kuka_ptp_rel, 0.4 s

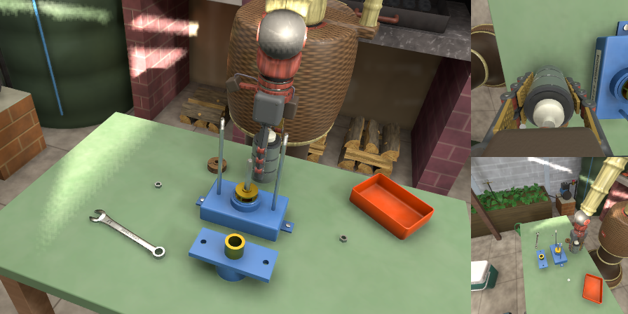R joints -15 14 46 99 0 22 -82, 476 116 36, -1 0 -100, 99 12 -1, 56. Torso joints 258. Camera 1091 317 547, -72 -31 -62, -44 89 6

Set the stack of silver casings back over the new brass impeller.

PTP_REL {A1 0.04, A2 -4.21, A3 -2.73, A4 1.83, A5 0.06, A6 5.04, A7 -0.11}
GRIP(46.2)
